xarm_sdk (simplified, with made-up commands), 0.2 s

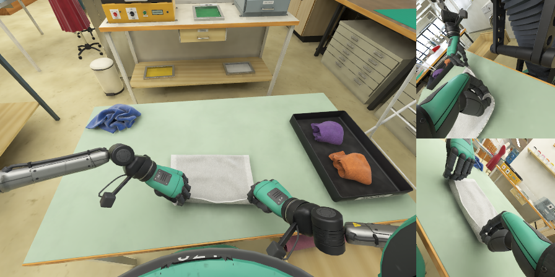R 259 -173 844, 15 3 -99, 89 43 15, 0, tips 16 51 121, 23 57 126, 3 53 125, -13 55 122, -29 59 110. L 292 70 840, -3 -7 -100, 36 93 -8, 0, tips 17 -44 121, 21 -60 125, 4 -57 124, -13 -59 122, -29 -60 110. Base. Head -6 49. Camera 98 -8 1378, 62 -7 -78, -10 -99 0
right.set_servo_cartesian([259.4, -172.9, 843.7, 171.2, 2.1, 115.7])
right.set_gripper_position(0)
right.move_thumb(16.4, 50.5, 120.6)
right.move_index(22.9, 57.1, 126.2)
right.move_middle(3.0, 53.5, 125.0)
right.move_ring(-13.0, 55.3, 122.0)
right.move_little(-29.4, 58.6, 110.4)
left.set_servo_cartesian([292.5, 70.5, 840.3, -175.4, -0.1, 159.1])
left.set_gripper_position(0)
left.move_thumb(17.1, -44.2, 121.4)
left.move_index(21.3, -59.7, 125.0)
left.move_middle(4.0, -57.4, 123.9)
left.move_ring(-12.7, -58.9, 122.3)
left.move_little(-28.7, -59.9, 110.1)
base.move(0.0, 0.0, 0.0)
head.move(-5.8, 48.7)

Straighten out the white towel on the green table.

right.set_servo_cartesian([260.1, -174.0, 844.7, 172.1, 2.2, 115.7])
right.set_gripper_position(312)
right.move_thumb(14.8, 18.5, 124.3)
right.move_index(21.6, 69.9, 125.4)
right.move_middle(4.4, 71.9, 125.0)
right.move_ring(-12.1, 69.1, 122.1)
right.move_little(-28.5, 71.4, 109.4)
left.set_servo_cartesian([290.5, 71.1, 841.0, -175.4, -0.1, 159.0])
left.set_gripper_position(307)
left.move_thumb(14.6, -20.5, 124.3)
left.move_index(20.7, -72.0, 125.5)
left.move_middle(4.0, -71.3, 125.3)
left.move_ring(-12.6, -69.9, 121.6)
left.move_little(-27.8, -72.2, 109.3)
head.move(-5.8, 48.8)
